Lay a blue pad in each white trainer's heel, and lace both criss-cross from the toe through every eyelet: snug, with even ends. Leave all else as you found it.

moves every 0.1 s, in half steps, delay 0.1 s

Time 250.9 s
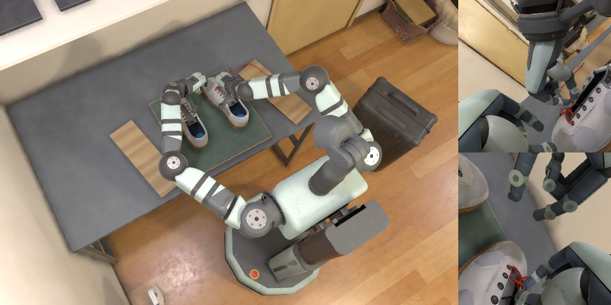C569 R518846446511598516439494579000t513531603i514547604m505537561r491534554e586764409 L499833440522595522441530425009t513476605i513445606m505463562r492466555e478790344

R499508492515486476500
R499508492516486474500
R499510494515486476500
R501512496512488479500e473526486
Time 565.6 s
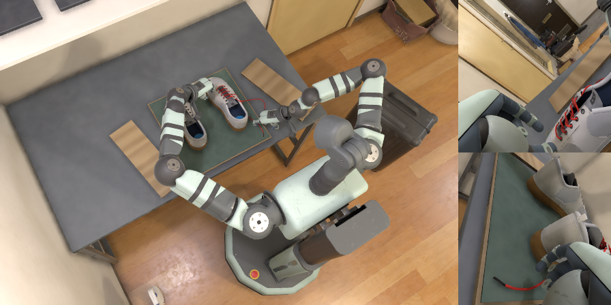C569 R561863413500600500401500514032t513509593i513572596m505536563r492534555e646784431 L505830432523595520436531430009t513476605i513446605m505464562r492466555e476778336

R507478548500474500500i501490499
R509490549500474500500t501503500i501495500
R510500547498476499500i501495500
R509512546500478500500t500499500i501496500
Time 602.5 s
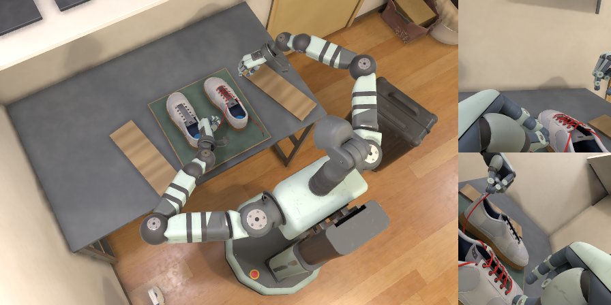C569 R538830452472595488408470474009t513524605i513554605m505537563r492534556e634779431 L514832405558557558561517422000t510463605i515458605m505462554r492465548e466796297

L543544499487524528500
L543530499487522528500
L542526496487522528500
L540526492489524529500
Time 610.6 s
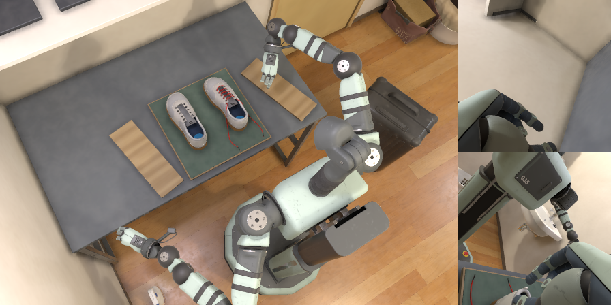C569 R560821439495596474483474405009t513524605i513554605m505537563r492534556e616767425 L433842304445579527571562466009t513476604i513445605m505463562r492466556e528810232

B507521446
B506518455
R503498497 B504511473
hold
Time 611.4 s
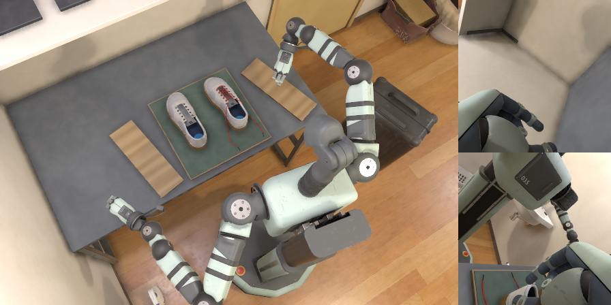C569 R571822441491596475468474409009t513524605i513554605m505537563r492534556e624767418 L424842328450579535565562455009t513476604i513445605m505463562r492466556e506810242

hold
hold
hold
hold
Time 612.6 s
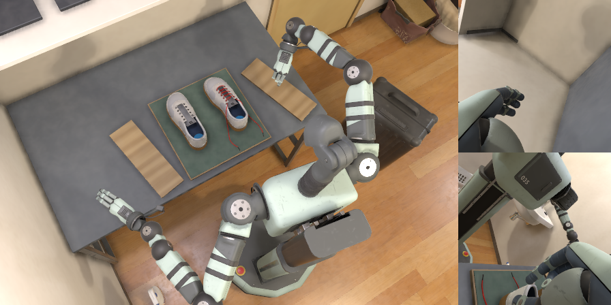C569 R570822441491596475468474409009t513524605i513554605m505537563r492534556e623767418 L423842328450579536565561455081t512529591i517391591m503392592r490394591e506810243

L503500497
L505506488500498500500e500482497
L509518476e502464494
L516536459500496500500e505442491
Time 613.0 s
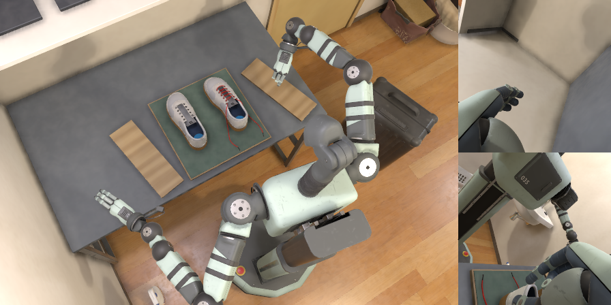C569 R570822441491596475468474409009t513524605i513554605m505537563r492534556e623767418 L423843328450579535565561455081t513531589i518390589m503390591r489389587e506809242

L521550440500492500500e505446494
L527562426500490500500e507458495
L527564424500490500500e505476497
L526566425500492500500e496486502
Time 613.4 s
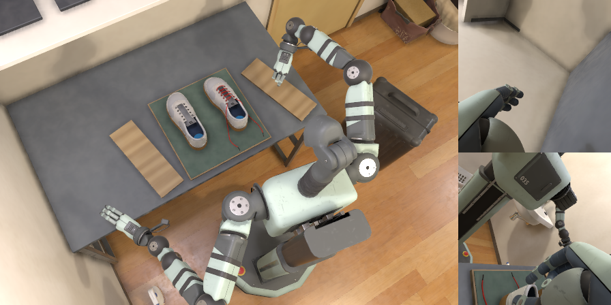C569 R570821441491596475468474409009t513524605i513554605m505537563r492534556e623768418 L427854315448579532567561458081t513531589i518390589m503390591r489389587e507798241

L525568429502492501500e482494503
L519568443499492502500e470512509
Re502502501 L513568459499494502500e464524512
L508568478e459534515
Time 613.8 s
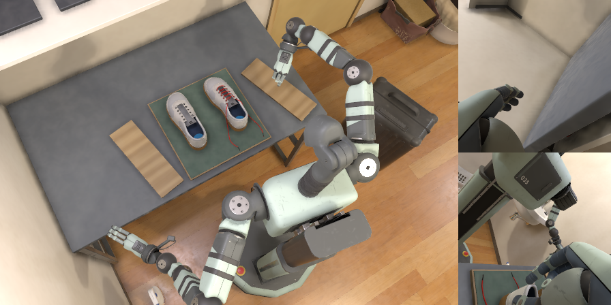C569 R571822441491596475468474409009t513524605i513554605m505537563r492534556e623767418 L431869301446579529569561462081t513531589i518390589m503390591r489389587e505797242

L506564489e455538520
L503552497e459536521
L501538498e470528517
L501520498e484516510
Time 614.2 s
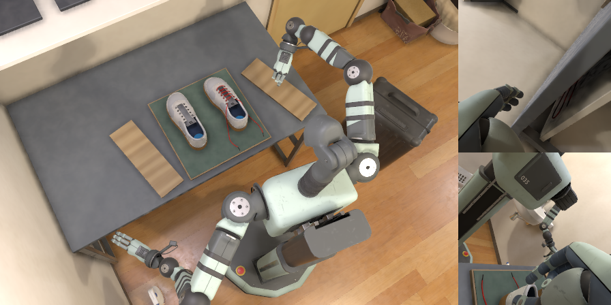C569 R570821441491596475468474409009t513524605i513554605m505537563r492534556e624768418 L432881299446579529569562463081t513531589i518390589m503390591r489389587e496805246

hold
L503498500
hold
L501500498
L498510496500502500500
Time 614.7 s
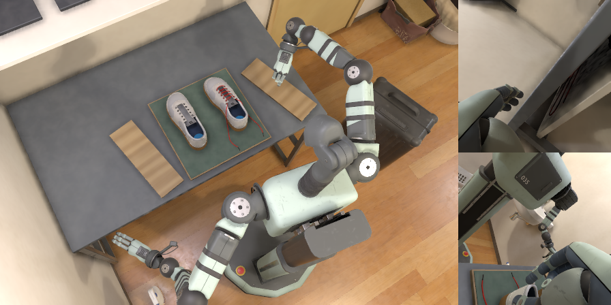C569 R571822441491596475468474409009t513524605i513554605m505537563r492534556e624768418 L432883299446579529569562463081t513531589i518390589m503390591r489389587e495807247

L495522493500504500500
L489538491500506500500
L485550487500508500500
L484556484500510500500
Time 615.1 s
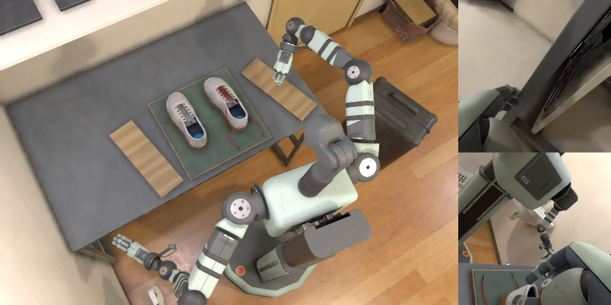C569 R571822441491596475468474409009t513524605i513554605m505537563r492534556e624768418 L430889298447579531568561460081t513531589i518390589m503390591r489389587e494810248

L486554486500510500500
L489544488500508500500
L492530491
L498516493500502500500
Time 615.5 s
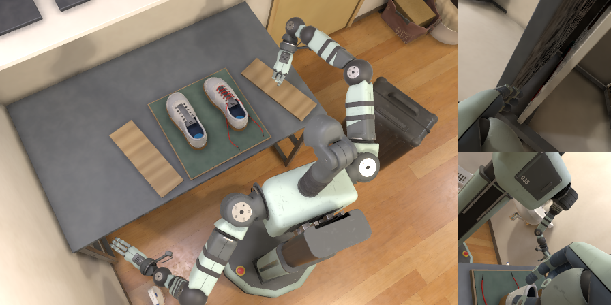C569 R570822441491596475468474409009t513524605i513554605m505537563r492534556e624768418 L427899296449579534565562456081t513531589i518390589m503390591r489389587e494820250

hold
hold
hold
L491498508
L479498516
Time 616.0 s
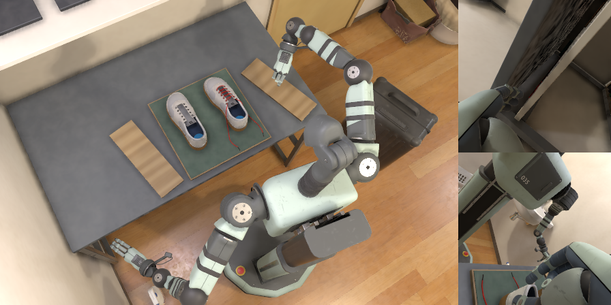C569 R570822441491596475468474409009t513524605i513554605m505537563r492534556e624768418 L426901295449579534565561456081t513531589i518390589m503390591r489389587e495823251

L469498521
L465500523
L461500525
L461498525
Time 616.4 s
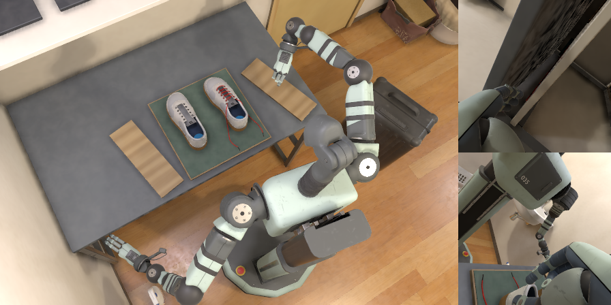C569 R570822441491596475468474409009t513524605i513554605m505537563r492534556e624768418 L420901300449579534565561456081t513531589i518390589m503390591r489389587e492824254

L464498525
L464498525
L463498526
L464500525
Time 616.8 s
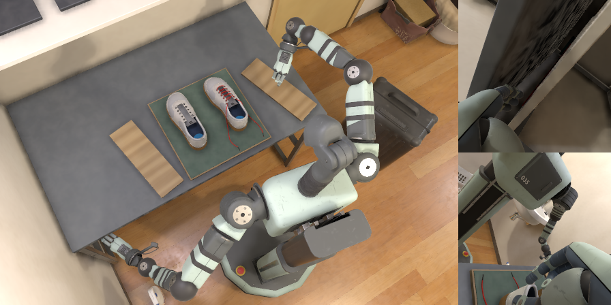C569 R570822441491596475468474409009t513524605i513554605m505537563r492534556e624767418 L412901305449579534565561456081t513531589i518390589m503390591r489389587e487826258

L464500525e486516520
L463500526e488518521
L462498523
L465498523
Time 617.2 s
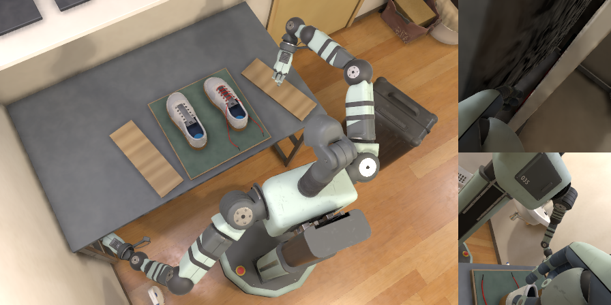C569 R570822441491596475468474409009t513524605i513554605m505537563r492534556e624767418 L404902311449579534565561456081t513531589i518390589m503390591r489389587e484829262

L476504516
L487508510
L504510498
L516504487
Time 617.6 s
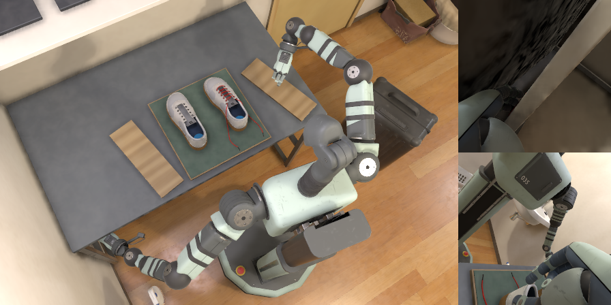C569 R570822441491596475468474409009t513524605i513554605m505537563r492534556e624767418 L399903314449579534565561456081t513531589i518390589m503390591r489389587e482832266

L524502481
L526500478
L526498478
L529498477i500501501
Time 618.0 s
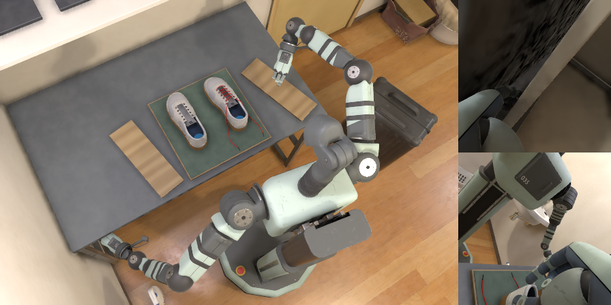C569 R571821441491596475468474409009t513524605i513554605m505537563r492534556e624767418 L403904310449579534565561456081t513531589i518389589m503389591r489389587e484832264

L528498476
L526498478m501501500
L525500479
L525502482
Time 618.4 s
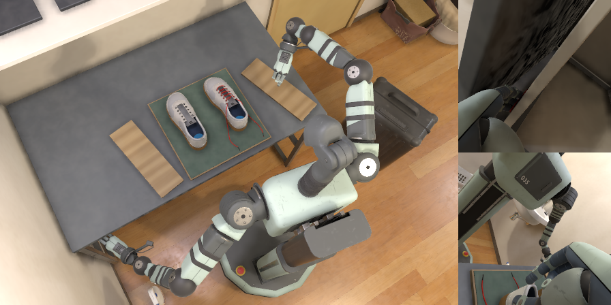C569 R570822441491596475468474409009t513524605i513554605m505537563r492534556e624767418 L408903306449579534565561456081t513531589i518390590m503389591r489389587e486830261

L524504484498500499500
L521508484m499500500
L518508484498500496500m499501501
L518506484498500493500i499503502
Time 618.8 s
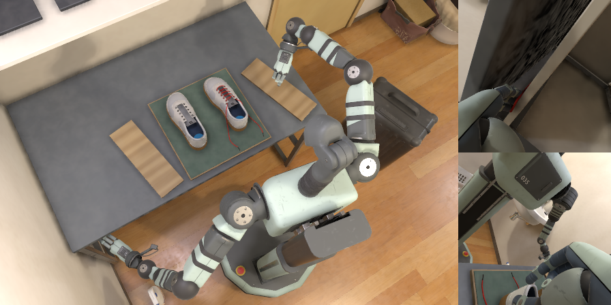C569 R571822441491596475468474409009t513524605i513554605m505537563r492534556e624767418 L413904303449579534566561456081t513531589i518387588m503388589r489389587e488829258

L518504484496500492500
L518502484495500493500i500505504
L517500486494500495500i500502502
L516496490497502495500i501500500
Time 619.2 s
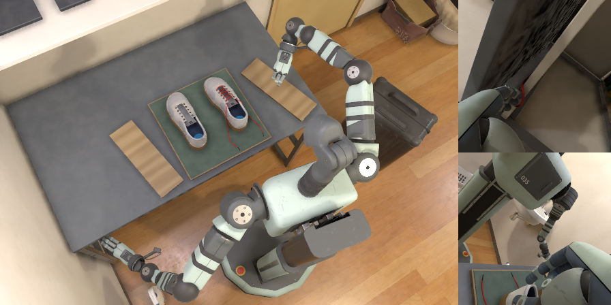C569 R570822441491596475468474409009t513524605i513554605m505537563r492534556e624768418 L416906299453583532569556454081t513531589i517391591m503390591r489389587e489826256

L511496493i500499499
hold
hold
L501492498
L501484498e501488493
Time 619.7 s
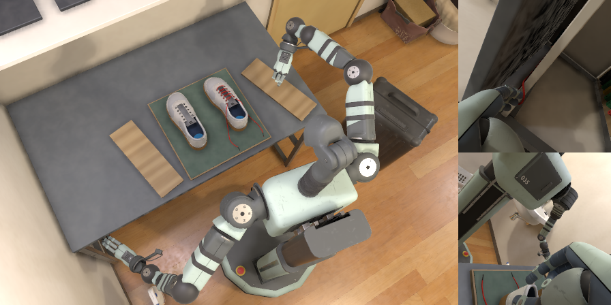C569 R570822441491596475468474409009t513524605i513554605m505537563r492534556e624767418 L418906298455584531569554453081t513531589i517390590m503390591r489389587e488824256

L501478498500500503500
L503478500503500505500
L507478495505500509500
L516482490508500512500
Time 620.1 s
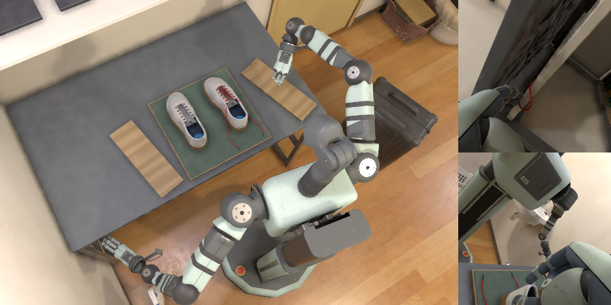C569 R571822441491596475468474409009t513524605i513554605m505537563r492534556e624768418 L418902298454583532568556453081t513531589i517390590m503390591r489389587e489821254

L535482482
L548476477
L535452480
L516434490502498501500
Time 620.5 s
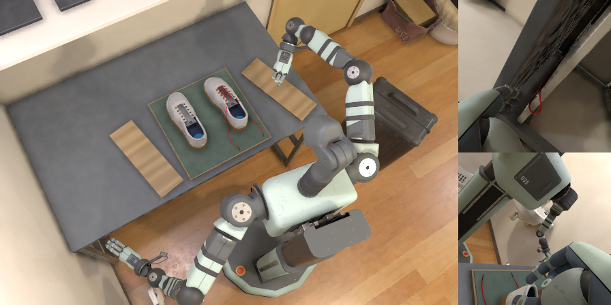C569 R570821441491596475468474409009t513524605i513554605m505537563r492534556e624768418 L424898295450579535565561455081t513531589i517390590m503390591r489389587e493820251

L505440497
L503456500e498460493
L501476498
hold
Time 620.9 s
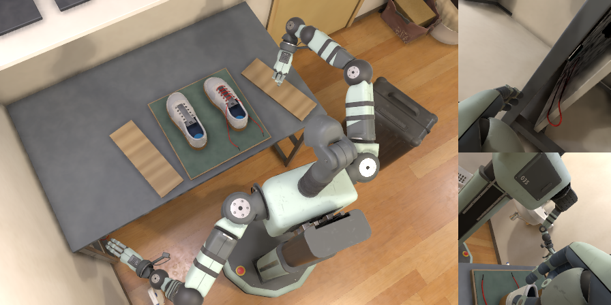C569 R570822441491596475468474409009t513524605i513554605m505537563r492534556e624768418 L426887294449579535566561456081t513531589i517390590m503390591r489389587e492808249

hold
hold
Lt500500501i500500501m500501500
Lt501496504i499505505m500516506r500508505
Lt501491509i497513510m500549502r500539510
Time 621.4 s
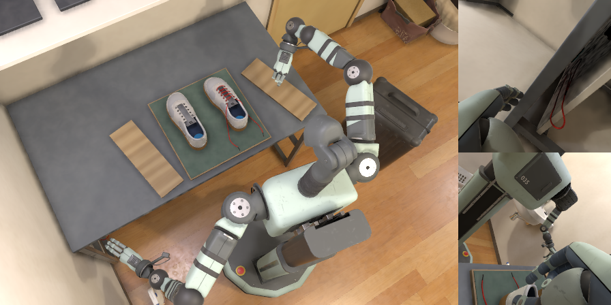C569 R570822441491596475468474409009t513524605i513554605m505537563r492534556e624768418 L426886294449579535565562456081t513531589i517390590m503390591r489389587e492807248

Lt501484512i496518512m501566481r501569491
Lt501484510i496516509m502554468r502565470
Lt502488506r502538463
Lt499494503i499505502
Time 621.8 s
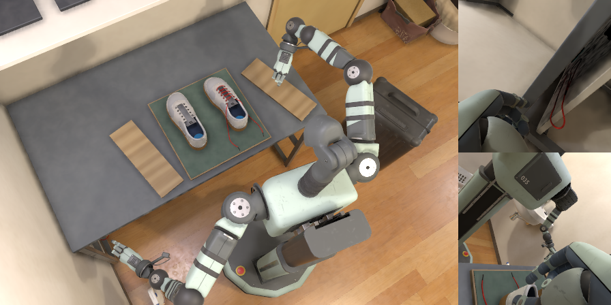C569 R570822441491596475468474409009t513524605i513554605m505537563r492534556e624768418 L426886293449579535565562456074t514517601i514406602m504455578r490455583e492807248

Lm501502495r501502491
Lm500501497r500501495
Lt499499500r500500496
L500498500t499495501i500503501
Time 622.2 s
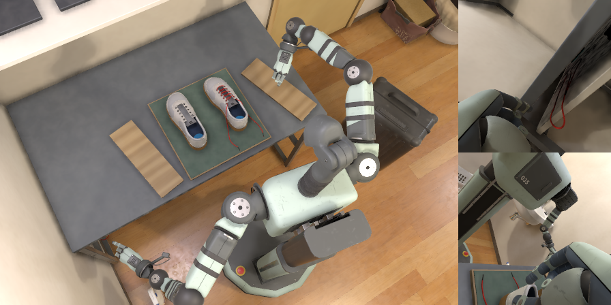C569 R570822441491596475468474409009t513524605i513554605m505537563r492534556e624768418 L426886294449579535565562456062t513511603i513411604m505463564r492466559e492807248

L499500502500502503500t500492502i500506502m500500499
L496502502502502504500t500489501i500509501
L496504502503502505500t500490501i500511501
L492506504506502508500t500492500i500511500
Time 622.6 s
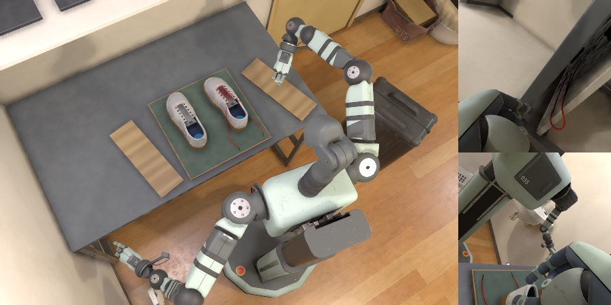C569 R570822441491596475468474409009t513524605i513554605m505537563r492534556e624768418 L425886294448578535564563456051t513504605i513417606m505463562r492466556e492809248

L488508505507502511500t500493499i500510500
L484510507508502512500t500492499i500510499
L482510509510502513500t500491500i500510500
L482512509511502515500t500491500i500511500
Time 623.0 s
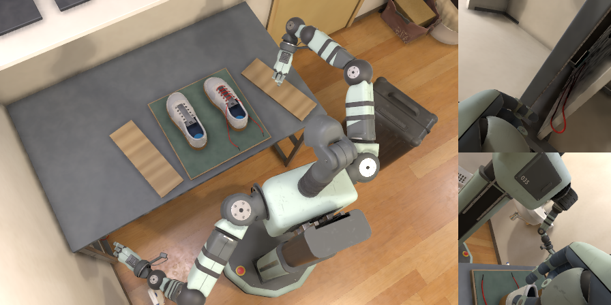C569 R570822441491596475468474409009t513524605i513554605m505537563r492534556e624768418 L422888295444573540559569458034t513493605i513431605m505463562r492466556e493816250

L481512508511504515500t500490500i500507500
L481514508511504515500t500491500i500505500
L480512509510504516500t500501500
L482512509509502515500t500497499i501508499m500500499r500500498
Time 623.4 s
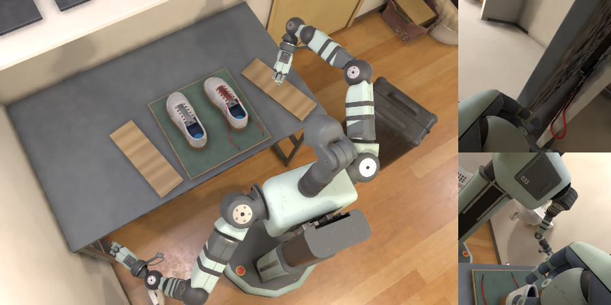C569 R570822441491596475468474409009t513524605i513554605m505537563r492534556e624768418 L418890297438563547551578463018t513482605i513440605m505463562r492466556e496829254

L482510509510502513500t500498500i500503500m501500500r500500499
L486510507510502510500t500497500
L489508507506502508500t500493499i500504499m500500499r500500499
L492504504505502507500t499498500i499499500m499500501r500500501
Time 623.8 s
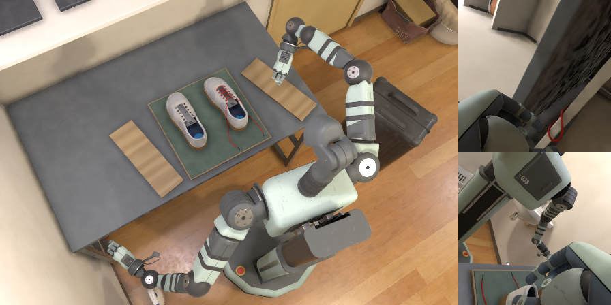C569 R570822441491596475468474409009t513524605i513554605m505537563r492534556e624768418 L414893299433554552543584467014t513480605i513444605m506463562r492466555e498842261

L496502502
Lm500500501
L500500500502500501500i500499500
hold
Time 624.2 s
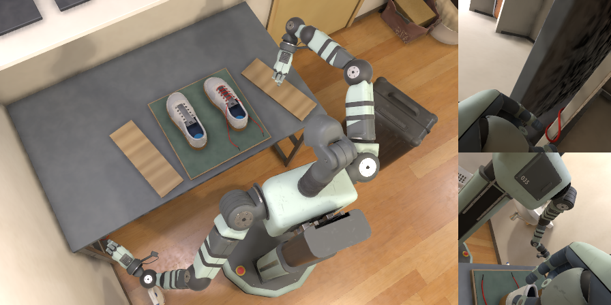C569 R570822441491596475468474409009t513524605i513554605m505537563r492534556e624768418 L412894300432551553540586469012t512478605i513444605m505463563r492466556e498846265

hold
hold
L493500505t500498500i500501500
L485504511t501494499i501505499m500500498r500500499
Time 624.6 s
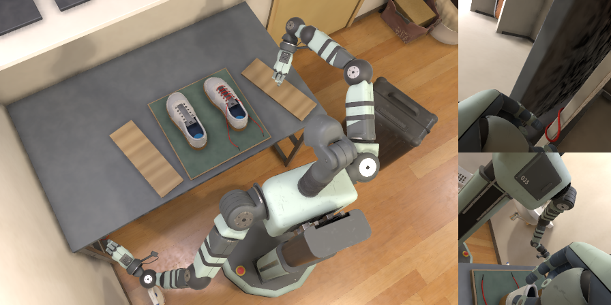C569 R570822441491596475468474409009t513524605i513554605m505537563r492534556e624768418 L412894300432550554540587469012t512478605i513444605m505463563r492466556e498847266

L479506516t500498500i500501500m499500500r500500499
L478508518t500498500i500501500m499500500
L479508516t500495499i500504499m500500499r500500499
L484508513t500501500i499500500m501500500r500500501
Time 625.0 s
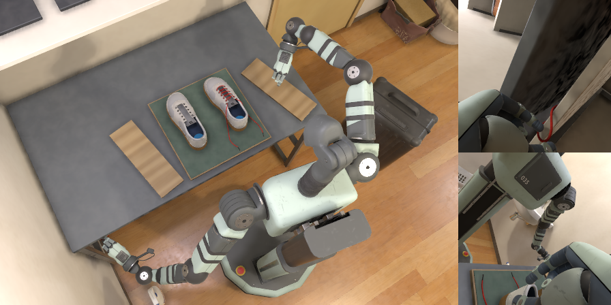C569 R570822441491596475468474409009t513524605i513554605m505537563r492534556e624768418 L408896304432550554540587470007t513475604i513446605m505463562r492466555e496849271

L487508510r500500501
L490508510m500500501
L493504505
hold
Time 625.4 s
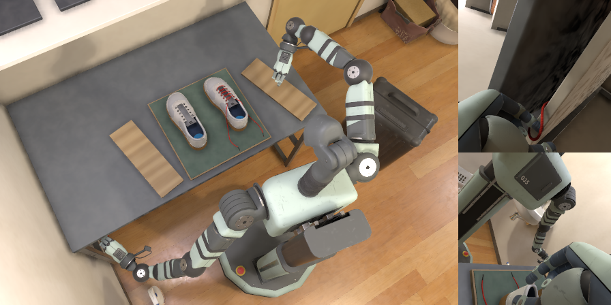C569 R570822441491596475468474409009t513524605i513554605m505537563r492534556e624768418 L405898305432550554540587470007t513475604i513447605m506463562r492466556e494852276

Li500497501
hold
Lt500498500i500498501
Lt500495500i500502501
Li500503500
Lt500495500i500504500
Lt500496500i500505500
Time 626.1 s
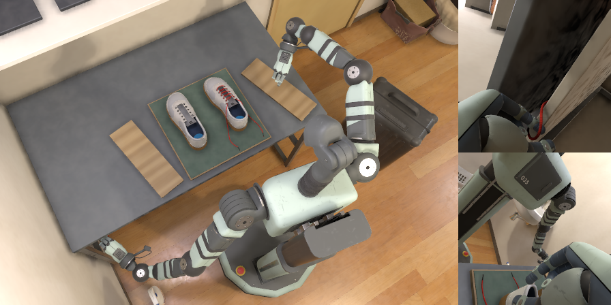C569 R570822441491596475468474409009t513524605i513554605m505537563r492534556e624768418 L405898306432550554540587470002t513472604i513450605m505463562r492466556e493852277

Lt500496500
Lt500496500i501505500
Lt500496500i501505500
L504498498t500496500
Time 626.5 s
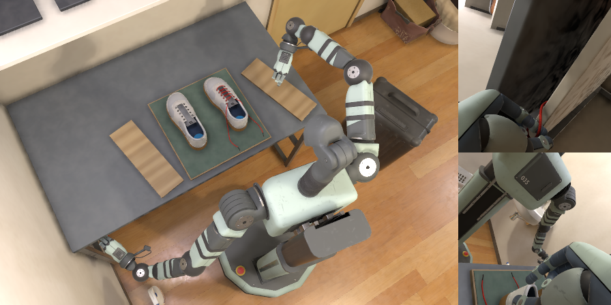C569 R570822441491596475468474409009t513524605i513554605m505537563r492534556e624768418 L404898306432550554540587470000t513467604i514455606m505463562r492466556e493852277

L511496493t500496499i500504499
L520492485t501493498i501507498m500500498r500500498
L528488479i501507498m500500497
L532486474r500500497
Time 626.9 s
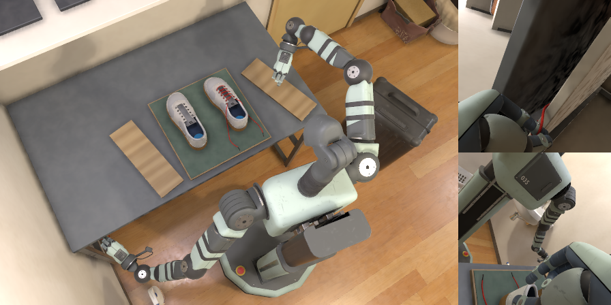C569 R570822441491596475468474409009t513524605i513554605m505537563r492534556e624768418 L406897305432550554540587469000t513466605i514457605m505463562r492466555e494851275

L529486477m500500497
L525488482t501492498r500500498
L516494490i501506498m500500497r500500498
Lr500500498
